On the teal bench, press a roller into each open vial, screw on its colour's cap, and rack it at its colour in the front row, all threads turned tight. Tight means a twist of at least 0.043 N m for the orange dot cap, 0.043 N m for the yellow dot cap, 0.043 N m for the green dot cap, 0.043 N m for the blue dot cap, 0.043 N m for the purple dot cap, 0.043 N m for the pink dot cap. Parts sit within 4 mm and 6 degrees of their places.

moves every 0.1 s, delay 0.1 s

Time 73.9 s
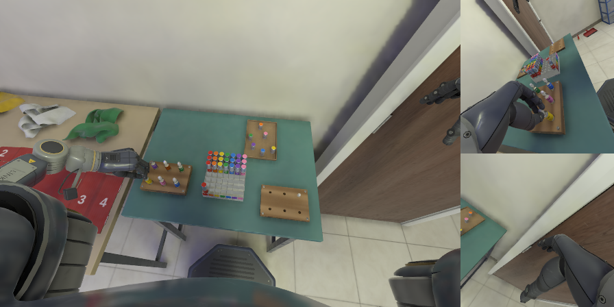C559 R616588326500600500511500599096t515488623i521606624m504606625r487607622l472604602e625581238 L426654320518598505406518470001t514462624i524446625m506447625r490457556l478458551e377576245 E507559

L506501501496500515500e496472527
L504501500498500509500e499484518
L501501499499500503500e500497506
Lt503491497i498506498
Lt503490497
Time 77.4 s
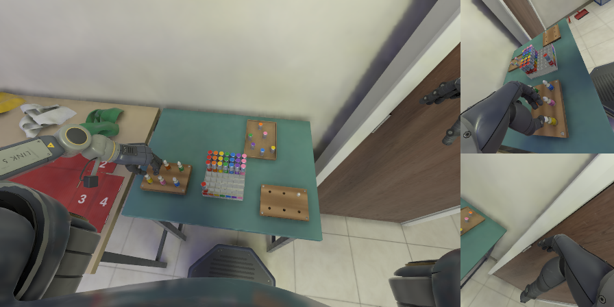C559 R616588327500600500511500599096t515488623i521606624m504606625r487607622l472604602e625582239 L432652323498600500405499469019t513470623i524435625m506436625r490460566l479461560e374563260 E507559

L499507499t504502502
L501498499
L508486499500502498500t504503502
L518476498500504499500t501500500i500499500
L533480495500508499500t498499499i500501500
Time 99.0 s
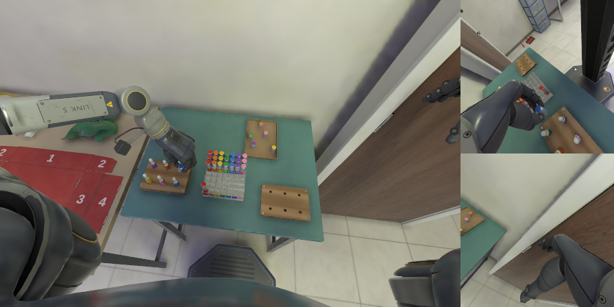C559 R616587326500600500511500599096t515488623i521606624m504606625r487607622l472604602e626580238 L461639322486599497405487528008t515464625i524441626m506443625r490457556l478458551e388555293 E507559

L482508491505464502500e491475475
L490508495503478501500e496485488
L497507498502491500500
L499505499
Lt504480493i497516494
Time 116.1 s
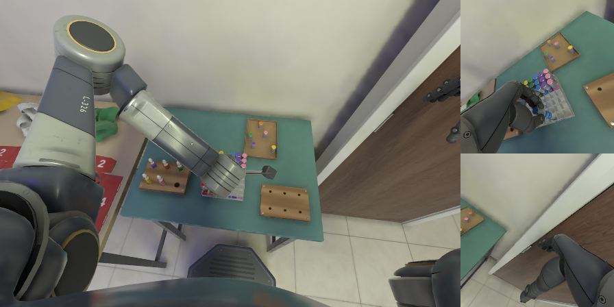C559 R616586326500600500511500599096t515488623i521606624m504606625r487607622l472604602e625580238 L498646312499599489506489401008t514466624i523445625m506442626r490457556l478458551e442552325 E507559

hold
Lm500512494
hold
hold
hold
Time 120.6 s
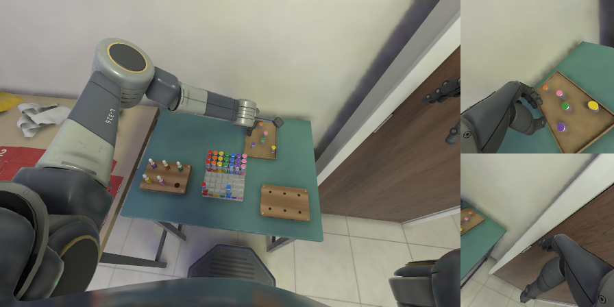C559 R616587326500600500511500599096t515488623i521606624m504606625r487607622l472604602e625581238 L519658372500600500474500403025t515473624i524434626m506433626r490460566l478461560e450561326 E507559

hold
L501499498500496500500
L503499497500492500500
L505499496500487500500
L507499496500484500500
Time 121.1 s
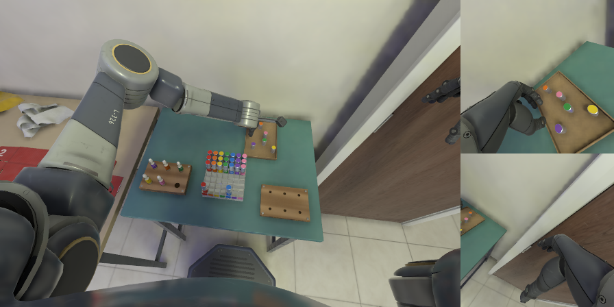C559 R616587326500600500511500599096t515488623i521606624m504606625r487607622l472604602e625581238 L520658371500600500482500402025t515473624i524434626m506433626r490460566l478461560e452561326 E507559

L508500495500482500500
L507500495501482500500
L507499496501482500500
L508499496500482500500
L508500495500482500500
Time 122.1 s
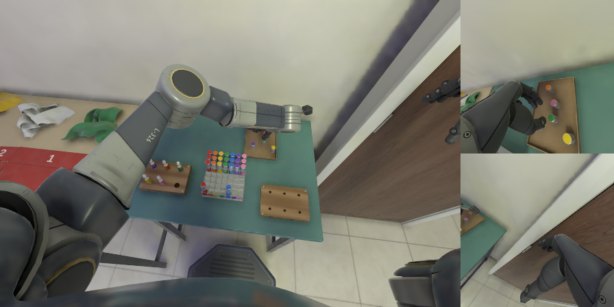C559 R616587326500600500511500599096t515488623i521606624m504606625r487607622l472604602e625581238 L529658368500600500544500410025t515473624i524434626m506433626r490460566l478461560e475569320 E507559

L506500496500486500500
L504499497500491500500
L500500498500495500500
hold
hold
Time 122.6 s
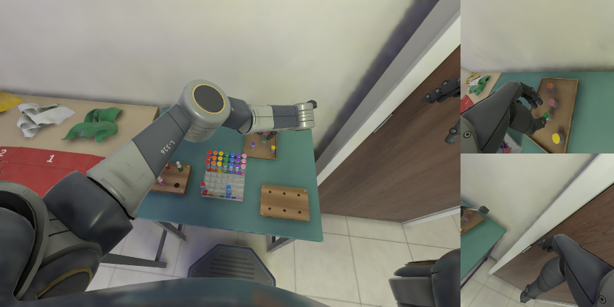C559 R616587326500600500511500599096t515488623i521606624m504606625r487607622l472604602e625581238 L532658366499600500564500423025t515473624i524434626m506433626r490460566l478461560e484573315 E507559

hold
hold
L500500498
L501501497
L501502496
L500502496
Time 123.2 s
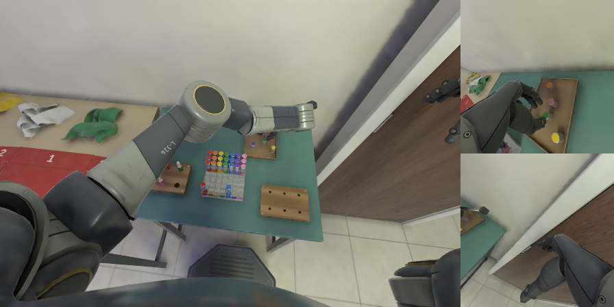C559 R616587326500600500511500599096t515488623i521606624m504606625r487607622l472604602e625581238 L532658366500600500564500423025t515473624i524434626m506433626r490460566l478461560e485573315 E507559

L499505497
L498509499
L498513499
L499515499
L500511499
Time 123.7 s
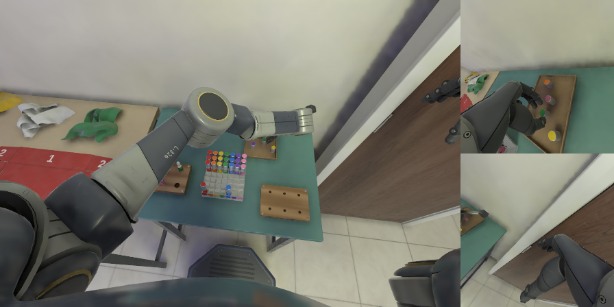C559 R616587326500600500511500599096t515488623i521606624m504606625r487607622l472604602e625581238 L533663365499600500564500423025t515473624i524434626m506433626r490460566l478461560e487576313 E507559

L499505498t500495500i500505500m500505500
L499502498i500506500m500506500
Lt500495500i500506500m500506500
L498500499t500495500i500506500m500506500
Lt500495500i500506500m500506500
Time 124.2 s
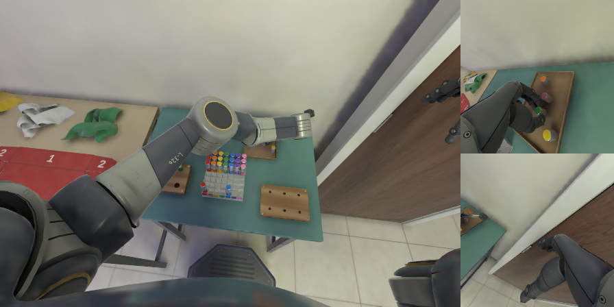C559 R616587326500600500511500599096t515488623i521606624m504606625r487607622l472604602e625581238 L533667365500600500564500423015t515468624i524439626m506439626r490460566l478461560e488579311 E507559

Lt500500499i500506500m500504500
Lt501494498i499503499m500503498
L499498499t502486495i498505497m500505496r500500498l501499498
L499491499t502478492i498507496m500508495r500500497
L498482498t502478493i498509497l501499497
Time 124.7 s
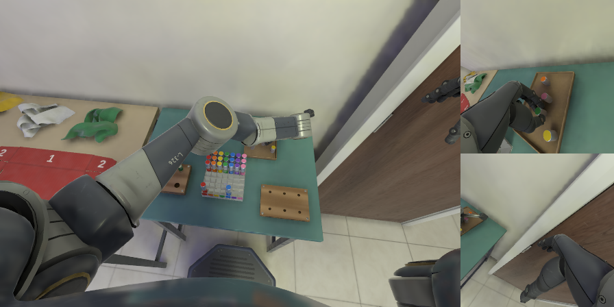C559 R616587326500600500511500599096t515488623i521606624m504606625r487607622l472604602e625581238 L533666365499600500564500423010t515468624i524443626m506442625r490460565l479461559e488579311 E507559

L492471496501495500500t502480494i498509497m499509496r500500497
L483462493501487500500t501481494r500500497l500500498
L468459487500473501500i498510496m499510495l500500498
L454462481499460501500t501482493r500500497l500500498
L447467478500452502500
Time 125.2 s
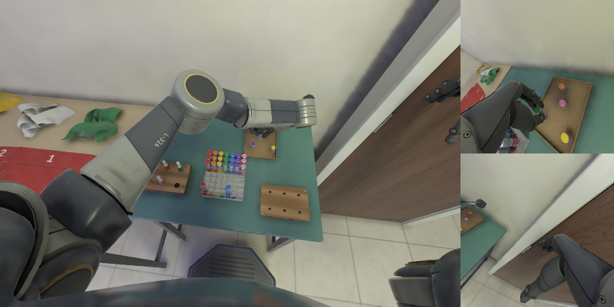C559 R616587326500600500511500599096t515488623i521606624m504606625r487607622l472604602e625581238 L526651362499600501578501438008t515465624i524442626m505442625r490460561l479460555e481568318 E507559

L444473476500449502500r500499497l500499498
L443484475500448502500e464494511
L442494476500448502500e462490510
L442499476500447503500r500499498l500499498e459489508
L442499476501446503500e446495505
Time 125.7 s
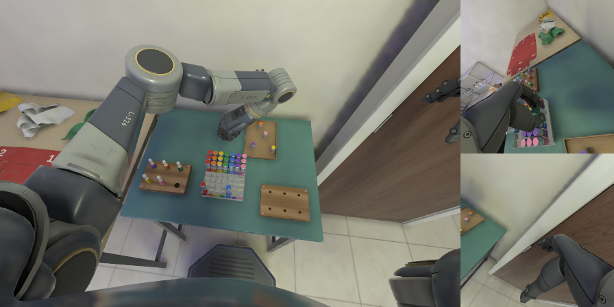C559 R616587326500600500511500599096t515488623i521606624m504606625r487607622l472604602e625581238 L500639351497600500599503516008t515465624i524443625m506442625r490459558l478459553e462562325 E507559

L442500475502447503500e436502501
L442500475502447503500m500510496r500498499e427504493
L443500476502447502500e425501485
L447500477503447502500
L462500483503447503500
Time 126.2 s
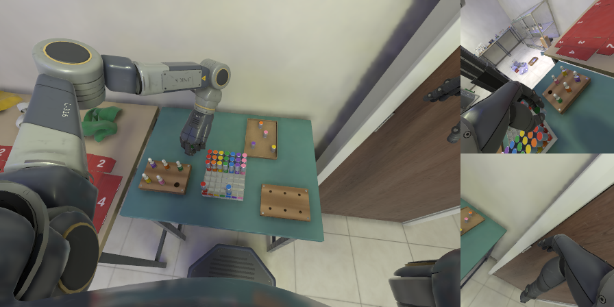C559 R616586326500600500511500599096t515488623i521606624m504606625r487607622l472604602e626580238 L466638337492600499533504594008t515465624i524443625m506442625r490457556l478458551e426559322 E507559

L478500490503447503500
L491500495504448503500e457504471
L498499498505448503500e461505469
L500499499505448503500
L499499499506448503500
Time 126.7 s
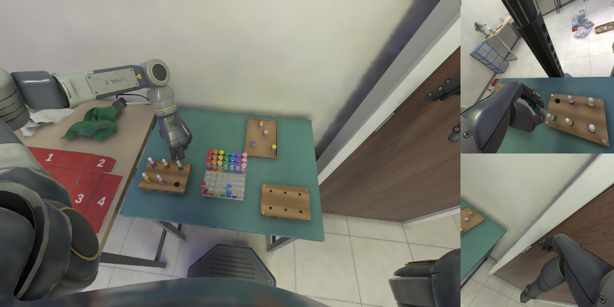C559 R616586326500600500511500599096t515488623i521606624m504606625r487607622l472604602e626580238 L455638332489599497439495579008t515465624i524443625m506442626r490457556l478458551e399560306 E507559

L499501498506448504500
L500500499507449504500
L500504499507454503500
L500507499506462502500
L501509500503477501500
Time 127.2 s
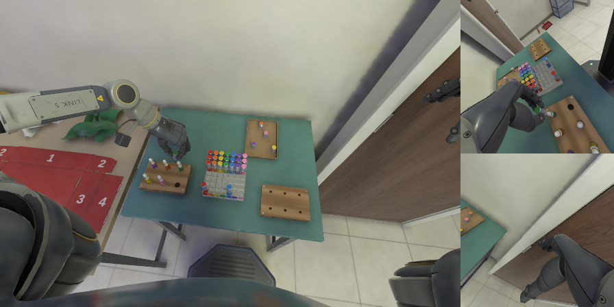C559 R616586326500600500511500599096t515488623i521606624m504606625r487607622l472604602e626580238 L455640333485599496401485496008t515465624i524443625m506442626r490457556l478458551e386552290 E507559

L500508500501491500500
L500505500
L499502499
hold
hold
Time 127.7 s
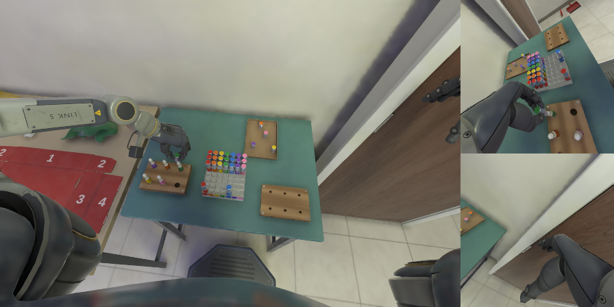C559 R616586326500600500511500599096t515488623i521606624m504606625r487607622l472604602e626580238 L455643333485599495404484475008t515465624i524443625m506442626r490457556l478458551e386549289 E507559

hold
hold
hold
L501500499
hold
L500499499
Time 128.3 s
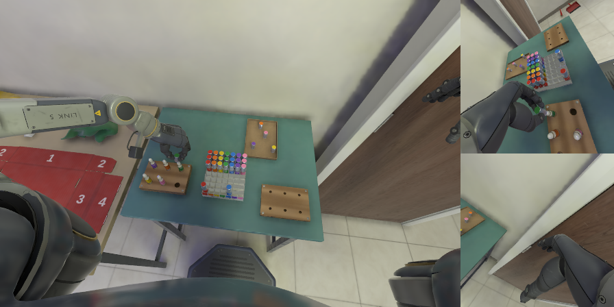C559 R616586326500600500511500599096t515488623i521606624m504606625r487607622l472604602e626580238 L456643333485599496404484475008t515465624i524443625m506442626r490457556l478458551e386549290 E507559

hold
hold
L499505499501497500500
L499509499501494500500
L500509499501493500500
L501509499502493500500
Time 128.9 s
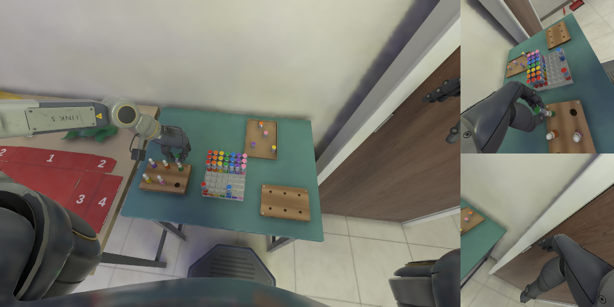C559 R616586326500600500511500599096t515488623i521606624m504606625r487607622l472604602e626580238 L456645333485599496406485471008t515465624i524443625m506442626r490457556l478458551e386549290 E507559

L500508499502493501500
L500506499501494501500
L499504499
L498503498500499499500
L497502498501500497500
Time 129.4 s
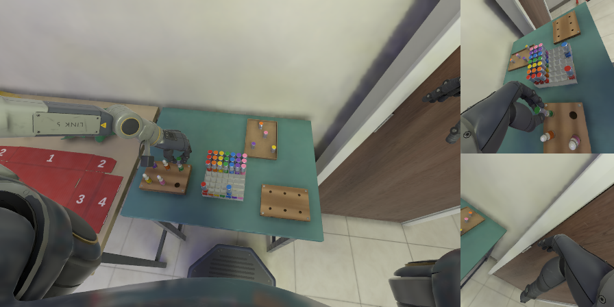C559 R616586326500600500511500599096t515488623i521606624m504606625r487607622l472604602e626580238 L456649333485599496409484461008t515465624i524443625m506442626r490457556l478458551e389546293 E507559

L496501498502500494500
L496502498502500493500
L496503498502500493500t500482493i497510496m500510495
L497503499502500493500
L498502499502500494500
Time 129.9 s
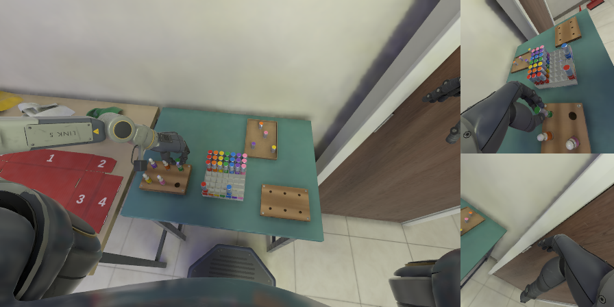C559 R616586326500600500511500599096t515488623i521606624m504606625r487607622l472604602e626580238 L455651332494600499409494460008t515465624i524443625m506442626r490457556l478458551e383555285 E507559

L499501499501500497500
L499501499500500499500
hold
hold
L499502499500519500500
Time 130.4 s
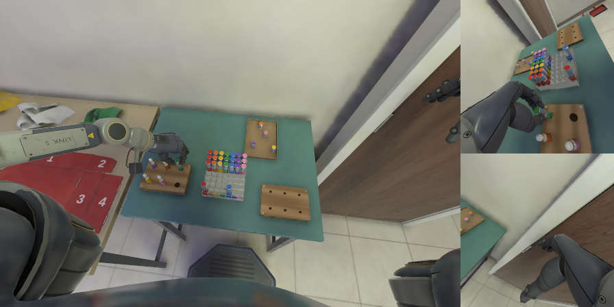C559 R616586326500600500511500599096t515488623i521606624m504606625r487607622l472604602e626580238 L454651332500600500408500460008t514466624i524444625m506442625r490457556l478458551e380560280 E507559

L499502499500538501500
L499502499500547500500
L499502500499552500500
L500502500499556500500
L500502500500557500500
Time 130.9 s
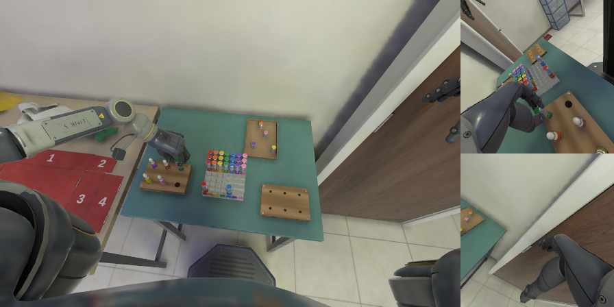C559 R616586326500600500511500599096t515488623i521606624m504606625r487607622l472604602e626580239 L454651333500600500403500523008t514466624i524444625m506442625r490457556l478458551e385570288 E507559

L500502500500557501500
L499502499500557501500
L499502499500557501500
L499502500500557501500
L500502500500557501500
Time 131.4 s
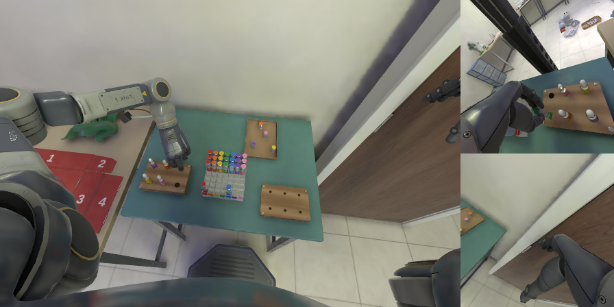C559 R616586326500600500511500599096t515488623i521606624m504606625r487607622l472604602e626580238 L454651332501600500472501596008t514466624i524444625m506442625r490457556l478458551e403569309 E507559

L500503500501557501500
L500503500501557500500
L500502500500557500500
L500502500500557501500t502481493i498508497e519490509
L500503500501557500500
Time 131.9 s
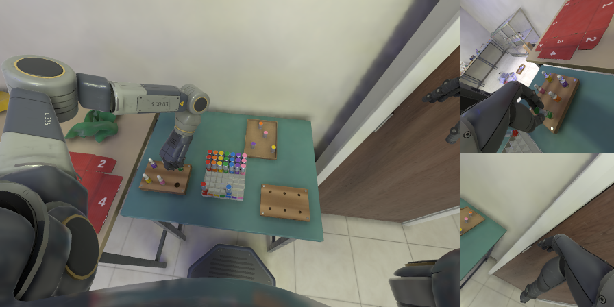C559 R616587326500600500511500599096t515488623i521606624m504606625r487607622l472604602e625580238 L454652332500600499570500572008t514466624i524444625m506442625r490457556l478458551e418563320 E507559

L500503500501557500500
L500503499501558500500
L500503499500557500500
L500503499500557500500e489489495
L500503499500557499500e475495489
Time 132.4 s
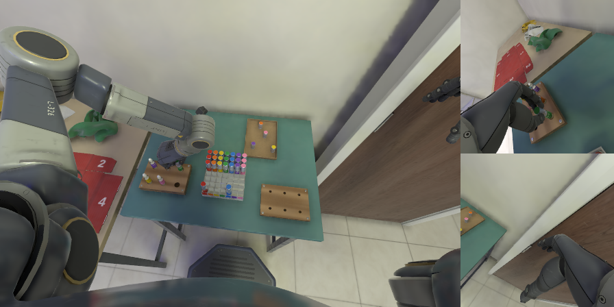C559 R616586326500600500511500599096t515488623i521606624m504606625r487607622l472604602e625580238 L454652333499600500597501474008t514466624i524444625m506442625r490457556l478458551e422553321 E507559

L500503498500557499500e470492485
L500502498500545499500t501490497i499504498m500505498
L500500497500522499500t500499500i500500501m500500501
L500499499500505500500t500501500i500499500m500498500
L500499500500497500500t500503500i500498500m500497500
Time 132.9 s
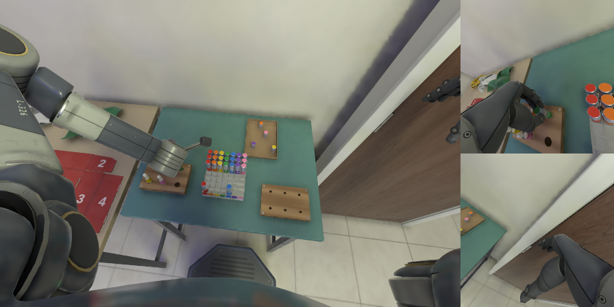C559 R616586326500600500511500599096t515488623i521606624m504606625r487607622l472604602e626580239 L455651332500600500547500412010t515466624i524443625m506441625r490457556l478458551e412547315 E507559

L499499500501482500500t500504499i500496499m500496499
L499499500501461500500t500504500i500493500m500495500r500501502l500501501
L499499499500447500500r500504504l500500503
L500500498500442500500r500501505l500501503
L500500499500442500500r500501503l501502506
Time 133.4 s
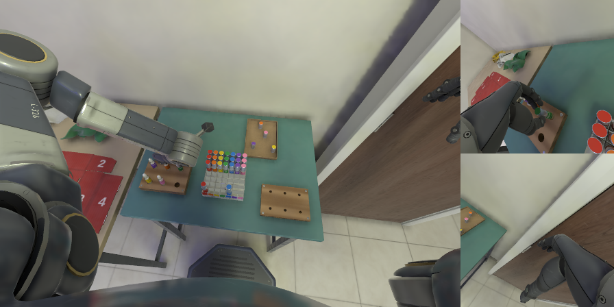C559 R616586326500600500511500599096t515488623i521606624m504606625r487607622l472604602e626580238 L454651333500600500584500446021t514471624i524436625m506435625r490458558l478459552e416554318 E507559

L500500499500442500500r499499505e502528500
L499500499500442500500l500500503
L498500498500442500500l500500502e500511499
L499500499500443500500r500500502
L500499500500443500500
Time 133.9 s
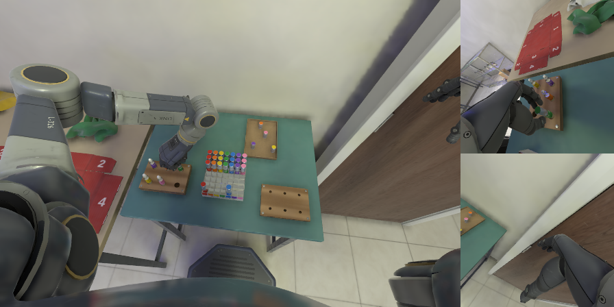C559 R616586326500600500511500599096t515488623i521606624m504606625r487607622l472604602e626580238 L454651332499600500586501551023t514472624i524435625m506435625r490459564l478460558e417567318 E507559

L499500499500442499500l501500501
L498500499501442500500r500501501
L498500498500442500500
L499500499500443500500
L499500499501443500500
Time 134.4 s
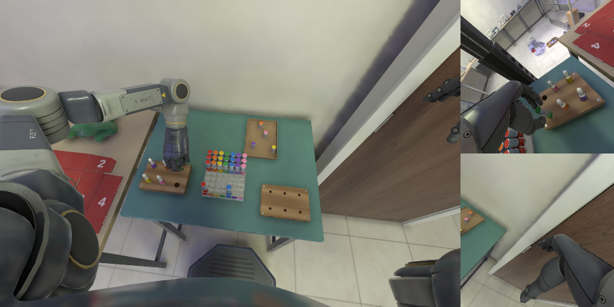C559 R616586326500600500511500599096t515488623i521606624m504606625r487607622l472604602e626580238 L454651332499600500506500600023t514472624i524435625m506435625r490459566l479461560e406573310 E507559

L499500499501442500500
L499500498500442500500
L499499498500442500500
L499499498501442500500t501495500i500505500m500505500
L500500499501442500500e475500450
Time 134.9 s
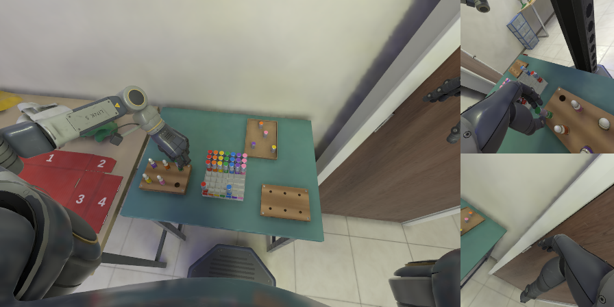C559 R616586326500600500511500599096t515488623i521606624m504606625r487607622l472604602e626580238 L454651332499600500409500541023t514472624i524435625m506435625r490460566l479461560e388578289 E507559

L501499499500456499500i500505500m500505500
L501499498500479499500t500496500i500505500m500505500
L497501497502496497500t500496500i500505500m500505500
L493502495505503492500t500501500i500502500m500506500
L489503496506515489500t501493497i499503498m500503498r500500499l500500499
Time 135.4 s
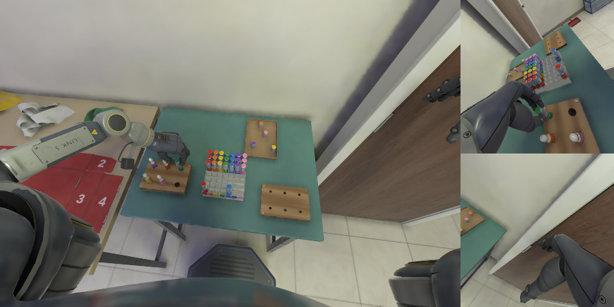C559 R616586326500600500511500599096t515488623i521606624m504606625r487607622l472604602e626580238 L454651332502600501402502480011t515468625i524441626m506441626r490460566l479461560e380578273 E507559

L488504498505534489500t502485495i498506497m500505496r500500497l500500497
L491504502503547490500t502478492i498509496m499507495
L493503506501553493500t501483494i498512496m499511495r500500497
L496502509500554496500t500486495i497513495r500500497l501499498
L498502510500554498500t500488496i497514495m500513494l501499498
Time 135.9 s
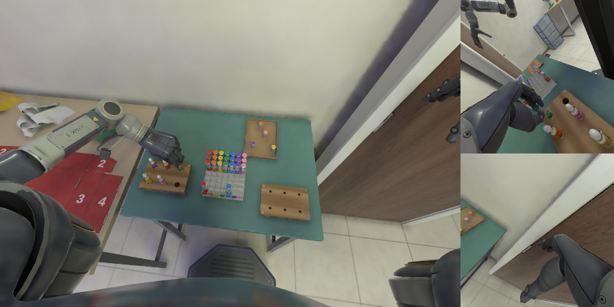C559 R616586326500600500511500599096t515488623i521606624m504606625r487607622l472604602e626580239 L451652333522598499411520541007t517462623i525439626m505440626r490460563l479461557e386586282 E507559

L500501509500555500500t499488496r500500497l501499498
L503501508500555501500r500499497l500500498
L505501506500554501500
L507501504500554501500t500486495i497511496m500511495r500499497l500500498e556480538
L509501503500555500500e554474531
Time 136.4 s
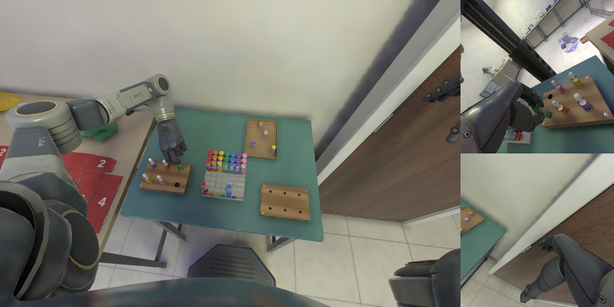C559 R616586326500600500511500599096t515488623i521606624m504606625r487607622l472604602e626580238 L452652336512597479487522597008t516464624i524442625m506441625r490459559l479460554e412580313 E507559

L510500502501555500500e547478523
L511500500501554499500i497513495r500499499l500499498e537482515
L511500499500554499500e529485510
L510500498499554499500e523485507
L509500497499554498500e517482505
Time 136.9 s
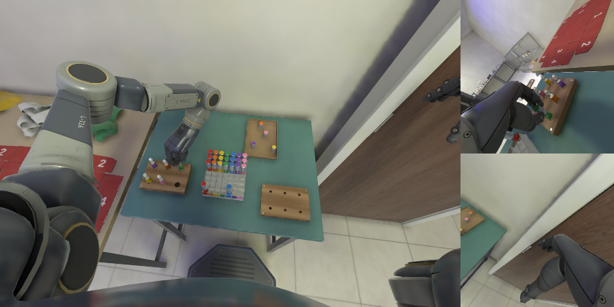C559 R616586326500600500511500599096t515488623i521606624m504606625r487607622l472604602e626580239 L456652336490597479574522564008t516462623i524440626m506440626r490458556l478459551e432568324 E507559

L507500496499554498500
L505500494498554499500
L504500493498554499500e503485501
L502500492499555499500t497486495r500499499e498483500
L501500491498555498500e488485498
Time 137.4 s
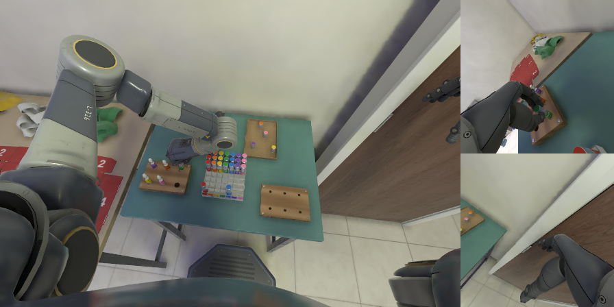C559 R616586326500600500511500599096t515488623i521606624m504606625r487607622l472604602e626580238 L458652334477597493594520472008t518463623i524439626m506442625r490458556l478459551e437559325 E507559

L501500491497554498500t495487495i498516495m500507497e478490495
L499499493497544495500e471485492
L495497496496524490500i497520493m500502500e462481487
L493496499495508486500t500490496e453485481
L492496502495502487500m500499500e454491478
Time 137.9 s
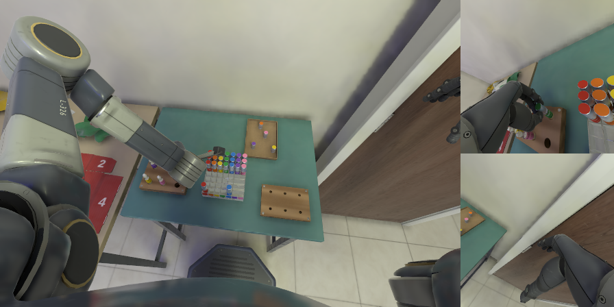C559 R616586326500600500511500599096t515488623i521606624m504606625r487607622l472604602e626580238 L456652331486599505547511412003t513461622i525437627m506448622r490457556l478459551e424550321 E507559

L492496502496500490500t502493498i498510497
Lt503498500i500498501m500499500
Lt503500500i500496501m500499500
L500500500t502501500i500495500m500497500
Lt501503499i500496499m500496500
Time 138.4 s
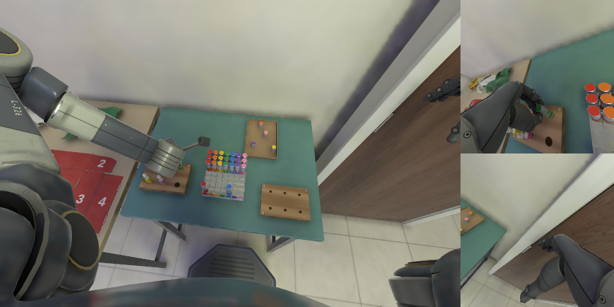C559 R616586326500600500511500599096t515488623i521606624m504606625r487607622l472604602e626580238 L454651332501600500547499411006t512463623i525436627m505448622r490457556l478459551e411547314 E507559

Lt500507500i499494499m500490501r500501502l500501501
Lt501507501i499497499m500490502r500502504l500501503
Li499500499m501492502l501502506
Lt502503502i500502500m501495502r500501506
Lt501502501i500502500
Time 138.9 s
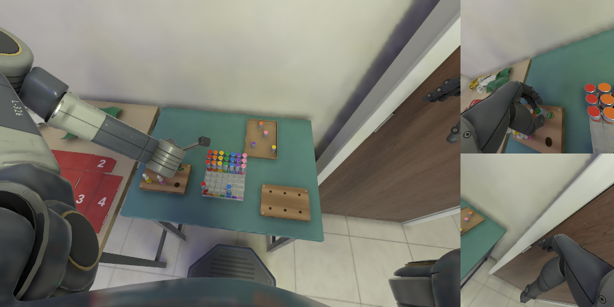C559 R616586326500600500511500599096t515488623i521606624m504606625r487607622l472604602e626580238 L454651332501600500547500412020t514470623i524431626m506437624r490459558l478460553e410547314 E507559

Lr500501504l500500502
Lt500501500r500500502l500500502
Li500501500r500500502
Lr500500502l500500502
hold
L499500499t500495500i500506500m500505500
L499502499
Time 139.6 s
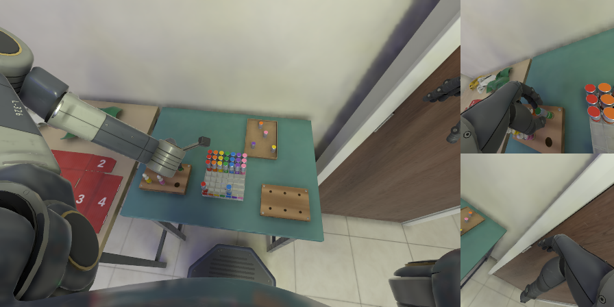C559 R616586326500600500511500599096t515488623i521606624m504606625r487607622l472604602e626580238 L454651332501600500547500412024t515472624i524434626m506434625r490460566l478461559e410547314 E507559

L499503499500500501500t500495500i500506500m500505500
L500503499t500495500i500506500m500505500
L500502499t500495500i500506500m500505500
L499502499t500499500i500502500m500501500
Lt501491497i499503498m500503498r500500499l501500499
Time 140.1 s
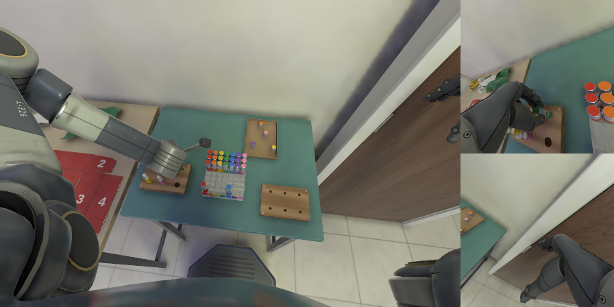C559 R616586326500600500511500599096t515488623i521606624m504606625r487607622l472604602e626580238 L454652332500600500547500412011t515468625i524442626m507441626r490460566l478461560e411548315 E507559

L499501499t502484494i498506497m499506497r500500497l501500497
L499497499t502479492i498509496m499509496
L499489499t502481493r500500497l501500497
L499479499i498511496m500510495r500500497l501500498
L499469499l500500498
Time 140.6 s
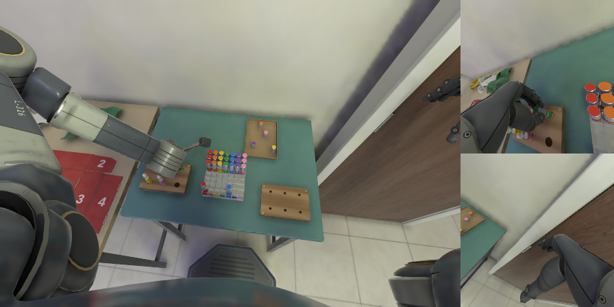C559 R616586326500600500511500599096t515488623i521606624m504606625r487607622l472604602e626580238 L454651332500600500547500412008t515465624i524442625m506441625r491460563l479461557e411546314 E507559

L504463498500502500500r500500497l500500498e488478486
L514462495498505500500e486488487
L525468492496508500500i498509497r499500497l500499498e495496495
L536477490495511500500e512497507
L543487488493513500500
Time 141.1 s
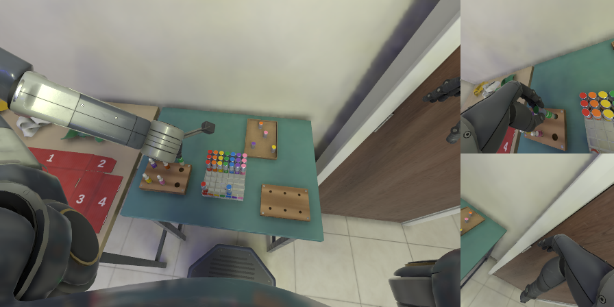C559 R616586326500600500511500599096t515488623i521606624m504606625r487607622l472604602e626580238 L460632331499600497541498409008t515465624i524443625m506441625r491460559l479460554e407537309 E507559

L546494488493514500500r500499499l500499498
L547499487493514499500
L547500486493513498500
L541500487493512498500i497510496r500499499l500499499
L530500491495510498500
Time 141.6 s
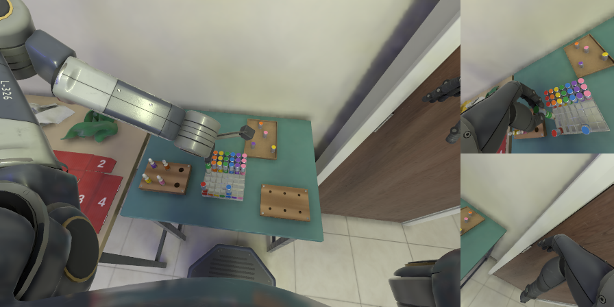C559 R616586326500600500511500599096t515488623i521606624m504606625r487607622l472604602e625580238 L485629324498599485516485402008t515465624i524443625m506441625r490459557l478459551e422539318 E507559

L518500494497506499500
L507499497t501481493r500498499
hold
L498500499500500499500
L498500499
